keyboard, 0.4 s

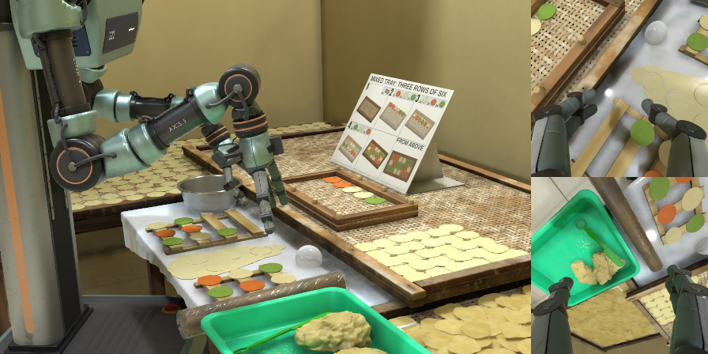R -5 425 1285, 20 98 -2, 11 0 99, 126, tips 0 -75 146, 12 74 147, -12 74 147. L -56 538 1778, 49 85 -21, -56 12 -82, 62, tips 0 40 145, 12 -39 147, -12 -39 146. Base. Camera 653, -1 27 96, 100 5 0

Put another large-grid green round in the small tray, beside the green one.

L> a56 f44 s7 i1 e5 j2
